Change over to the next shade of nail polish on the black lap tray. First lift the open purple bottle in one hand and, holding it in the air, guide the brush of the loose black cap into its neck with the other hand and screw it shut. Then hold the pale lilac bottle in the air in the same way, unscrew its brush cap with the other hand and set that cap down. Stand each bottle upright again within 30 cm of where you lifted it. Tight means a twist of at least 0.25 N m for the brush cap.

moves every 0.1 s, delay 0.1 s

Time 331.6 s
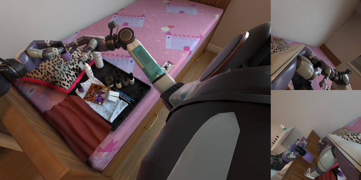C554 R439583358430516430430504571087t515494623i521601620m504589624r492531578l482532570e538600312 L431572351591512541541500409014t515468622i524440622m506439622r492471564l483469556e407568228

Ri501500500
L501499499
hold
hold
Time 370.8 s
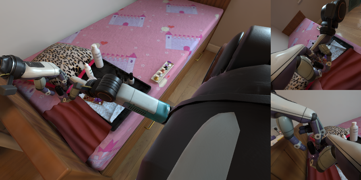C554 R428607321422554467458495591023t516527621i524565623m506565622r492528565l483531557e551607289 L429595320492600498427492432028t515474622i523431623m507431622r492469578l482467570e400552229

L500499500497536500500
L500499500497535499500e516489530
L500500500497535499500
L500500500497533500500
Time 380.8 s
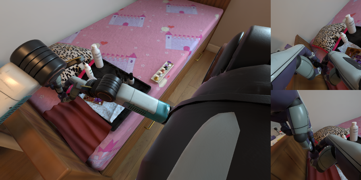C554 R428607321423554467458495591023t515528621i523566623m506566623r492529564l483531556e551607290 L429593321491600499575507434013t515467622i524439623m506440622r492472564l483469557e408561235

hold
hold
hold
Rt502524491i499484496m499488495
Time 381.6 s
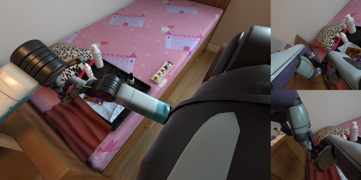C554 R428607321423554467458495591023t515527621i525565623m506566623r492529564l483531556e551607290 L429593321491600499575506434013t514467622i523439623m506440622r492472564l483469557e408561235

hold
hold
hold
hold
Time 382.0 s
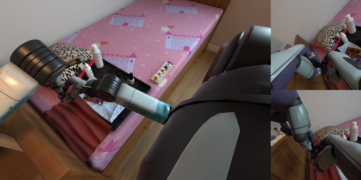C554 R428607321423554467458495591023t515527621i525565623m506566623r492529564l483531556e551607290 L429593321491600499575506434013t514467622i523439623m506440622r492472564l483469557e408561235

hold
hold
hold
hold
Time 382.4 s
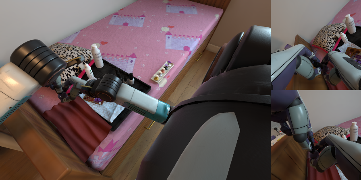C554 R428607321423554467458495591023t515527621i525565623m506566623r492529564l483531556e551607290 L429593321491600499575506434013t514467622i523439623m506440622r492472564l483469557e408561235

hold
hold
hold
Rt503525490 Lt503485495m500506497
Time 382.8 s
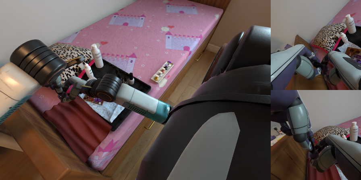C554 R428607321423554467458495591023t515527621i525565623m506566623r492529564l483531556e551607290 L429593321491600499575506434013t514467622i523439623m506440622r492472564l483469557e408561235

hold
hold
hold
hold
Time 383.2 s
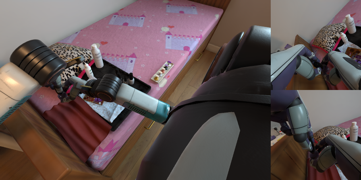C554 R428607321423554467458495591023t516527621i525565623m506566622r492529564l483531556e551607290 L429593321491600499575506434013t514467622i523439623m506440622r492472564l483469557e408561235

hold
hold
hold
hold
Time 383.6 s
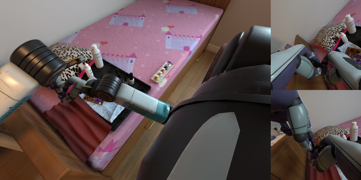C554 R428607321423554467458495591023t516527621i525565623m506566622r492529564l483531556e551607290 L429593321491600499575506434013t514467622i523439623m506440622r492472564l483469557e408561235

hold
hold
L501491500
L502483500
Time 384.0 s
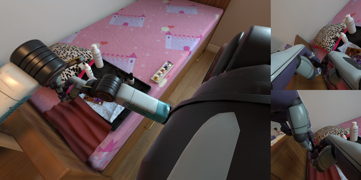C554 R428607321423554467458495591023t516527621i525565623m506566622r492529564l483531556e551607290 L429593321491600499575506434013t514467622i523439623m506440622r492472564l483469557e408561235

L502480500m500505498
L502481500t503484494e497488505
L502482500e495482504
L501483500501500500500e494479504
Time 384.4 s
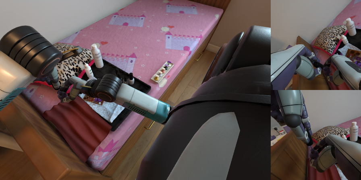C554 R428607321423554467458495591023t516527621i525565623m506566622r492529564l483531556e551607290 L430585321491600499575507434013t514467622i523439623m506440622r492472564l483469557e407557237

L501490500e496486502
hold
hold
hold
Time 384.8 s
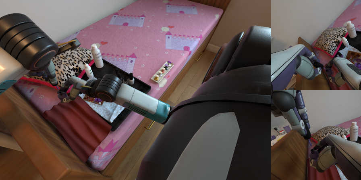C554 R428607321422554467458495591023t515527621i525565623m506565622r492529564l483531556e551607289 L430581321491600500575507435013t515467622i523439623m506440622r492472564l483469557e405551238

hold
hold
L500499499
hold
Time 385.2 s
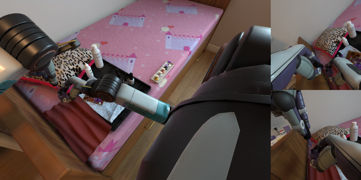C554 R428607321422554467458495591023t515527621i525565623m506565622r492529564l483531556e551607289 L430581321491600500575507435013t515467622i523439623m506440622r492472564l483469557e405551238

hold
hold
hold
hold
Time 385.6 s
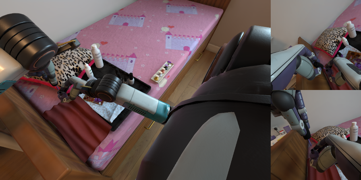C554 R428607321422554467458495591023t515527621i525565623m506565622r492529564l483531556e551607289 L430581321491600500575507434013t515467622i523439623m506440622r492472564l483469557e405551238

hold
hold
hold
hold
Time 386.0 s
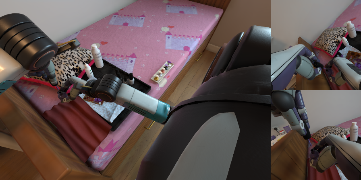C554 R428607321422554467458495591023t515527621i525565623m506565622r492529564l483531556e551607289 L430581321491600500575507434013t515467622i523439623m506440622r492472564l483469557e405551238

hold
hold
Rt504526490i497484496m500489496
hold
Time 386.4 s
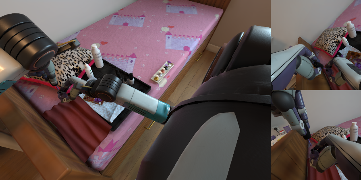C554 R428607321422554467458495591023t515527621i525565623m506565622r492529564l483531556e551607289 L430581321491600500575507434013t515467622i523439623m506440622r492472564l483469557e405551238

hold
hold
hold
hold
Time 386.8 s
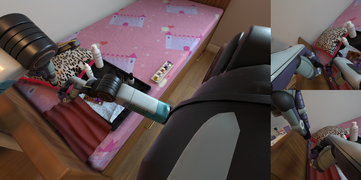C554 R428607321422554467458495591023t516527622i524565623m506565622r492529564l483531556e551607289 L430581321491600500575507434013t515467622i523439623m506440622r492472564l483469557e405551238

hold
hold
hold
hold
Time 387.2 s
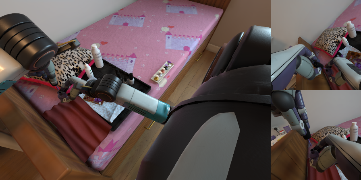C554 R428607321422554467458495591023t516527622i524565623m506565622r492529564l483531556e551607289 L430581321491600500575507434013t515467622i523439623m506440622r492472564l483469557e405551238

hold
hold
hold
hold
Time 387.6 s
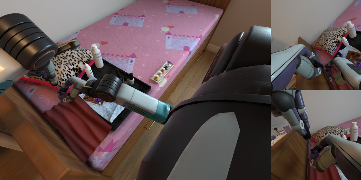C554 R428607321422554467458495591023t516527622i524565623m506565622r492529564l483531556e551607289 L430581321491600500575507434013t515467622i523439623m506440622r492472564l483469557e405551238

hold
hold
hold
hold
